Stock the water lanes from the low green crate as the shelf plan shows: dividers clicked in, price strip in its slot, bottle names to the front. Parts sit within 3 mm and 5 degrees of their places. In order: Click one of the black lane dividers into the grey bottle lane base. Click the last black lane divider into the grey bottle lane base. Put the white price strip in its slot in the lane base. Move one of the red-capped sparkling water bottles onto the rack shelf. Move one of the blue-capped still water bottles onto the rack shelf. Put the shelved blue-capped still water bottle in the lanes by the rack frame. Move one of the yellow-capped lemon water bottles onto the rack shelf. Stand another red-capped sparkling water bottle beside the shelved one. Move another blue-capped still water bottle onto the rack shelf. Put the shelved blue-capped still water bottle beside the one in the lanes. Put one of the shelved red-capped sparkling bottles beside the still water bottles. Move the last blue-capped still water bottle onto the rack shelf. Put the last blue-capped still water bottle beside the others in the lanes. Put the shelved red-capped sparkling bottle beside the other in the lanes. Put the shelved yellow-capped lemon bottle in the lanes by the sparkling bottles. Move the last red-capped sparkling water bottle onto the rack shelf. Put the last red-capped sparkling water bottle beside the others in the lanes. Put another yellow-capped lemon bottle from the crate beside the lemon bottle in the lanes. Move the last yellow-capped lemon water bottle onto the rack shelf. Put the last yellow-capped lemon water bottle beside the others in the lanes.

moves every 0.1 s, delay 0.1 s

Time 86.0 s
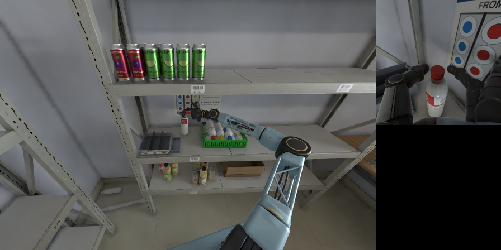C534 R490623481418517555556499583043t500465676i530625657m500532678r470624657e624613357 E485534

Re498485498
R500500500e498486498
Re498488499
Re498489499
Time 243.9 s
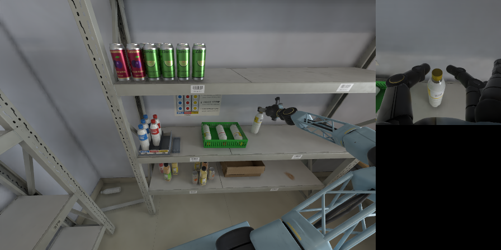C534 R651615479497527596600499503039t500468676i530625657m500530678r470622659e644572300 E485534

R497523505504500500500
R499515503503500500500
hold
hold
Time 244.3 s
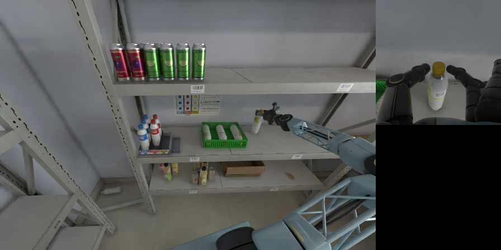C534 R651623481497522597600499503039t500468676i530625657m500530678r470622659e649584301 E485534

Rt500501500m500499500r500502498
Rt500505500m500496500
Rt500508500m500492500
Rt500511500m500490500r500503497
Rt500504500m500497500
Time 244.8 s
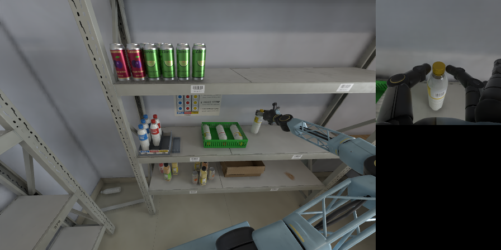C534 R651623481497522597600499503032t500471676i530625657m500527678r470621660e650585301 E485534

Rt500507498i500497502m500489496r500502498
Rt500517492i500493506m500472487r500499501
Rt500527487i500493506m500457477r500495504
Rt500527487i500492506r500493506
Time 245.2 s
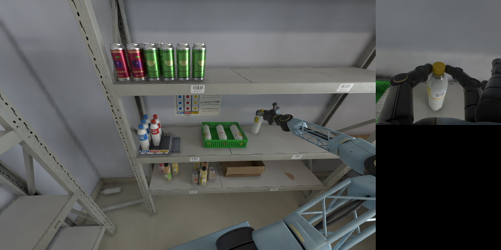C534 R651623481497522597600499503023t500476675i530621660m500523677r470620662e650585301 E485534

Rt500528487i500492506m500457477r500492506
R500500499i500492506r500493505
Ri500492505r500495504
Ri500492505r500498501
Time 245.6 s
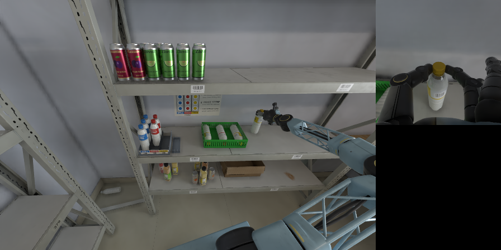C534 R651623481497522597600499503022t500477675i530612667m500523677r470609670e650585301 E485534

Ri500492505
R500498500i500492505
R500496500i500492504r500496502
R500494500
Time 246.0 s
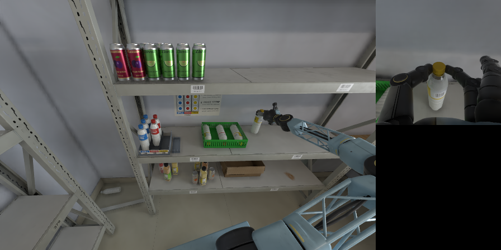C534 R651622481497522597600499503022t500477675i530602673m500523677r470608670e650585300 E485534

R499490499i500495502r500495503
R496485498500499500500i500496502r500495503
R493482496500498500500
R490478495501497500500
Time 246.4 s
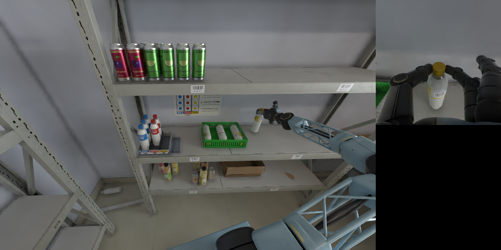C534 R650619481496523597600499504022t500477675i530596676m500523677r470602674e649582300 E485534

R486476493501496500500
R479474490501494500500
R473474486501492500500
R468475484502490501500
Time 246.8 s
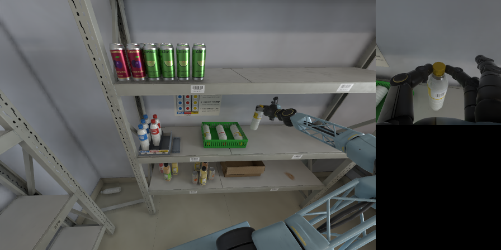C534 R645611478491522597600499509022t500477675i530594676m500523677r470600674e648579297 E485534

R464476483502488501500
R460480481502487501500
R455482479502485501500
R453486478502485501500e513524488
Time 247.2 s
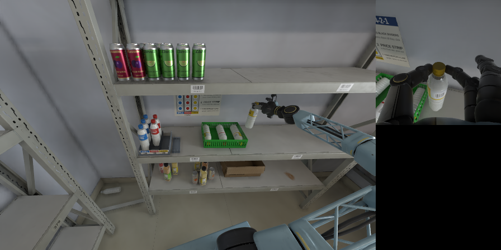C534 R628601470474520595596499526022t500477675i530594677m500523677r470600674e651580290 E485534

R451489478502484501500e513527492
R451492477502484502500e512528494
R450495477502484502500
R449498477502484502500
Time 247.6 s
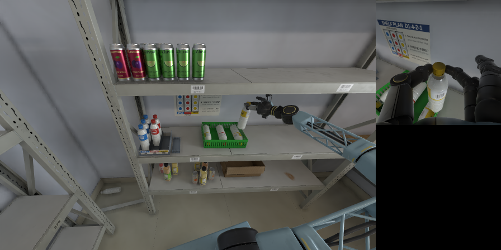C534 R607597461455517588589499546022t500477675i530594677m500523677r470600674e655588286 E485534

R448498477502483501500
R449498477502483501500
R448499477501483501500
R448499477501483501500
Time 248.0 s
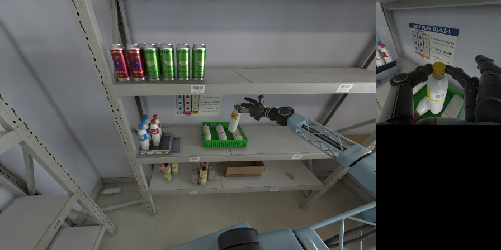C534 R586597451437515576577499564022t500477675i530594677m500523677r470600674e658597286 E485534

R447499477500483501500
R448499477500484501500e501520518
R447499477500484501500e500519520
R448499478501483501500e498516523
